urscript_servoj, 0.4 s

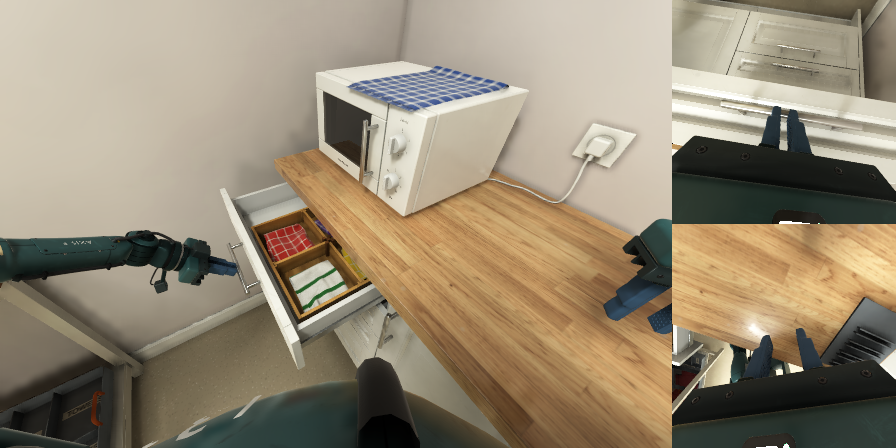R joints 116 83 -99 131 -76 101 -118, 310 -329 303, 1 0 -100, -25 -97 0, 34. L joints 78 67 -119 80 -20 34 -99, 484 350 46, 37 -61 -70, 85 53 -1, 10. Torso joints 410. Base. Head 8 42. Camera 111 12 585, 74 10 -67, 14 -99 0
servoj([2.0302, 1.4552, -1.7196, 2.2781, -1.3335, 1.7687, -2.0514]) # right
rq_move(176) # right
servoj([1.3539, 1.1740, -2.0777, 1.3915, -0.3415, 0.5850, -1.7332]) # left
rq_move(231) # left
set_torso([0.410])
set_base([0.000, 0.000, 0.0000])
set_head([0.1414, 0.7345])

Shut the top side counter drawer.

servoj([2.0311, 1.4510, -1.7188, 2.2730, -1.3310, 1.7704, -2.0518]) # right
servoj([1.3628, 1.0077, -2.0842, 1.3243, -0.2910, 0.5211, -1.6841]) # left
rq_move(228) # left
set_torso([0.409])
set_base([0.000, 0.000, 0.0003])
set_head([0.1435, 0.7332])
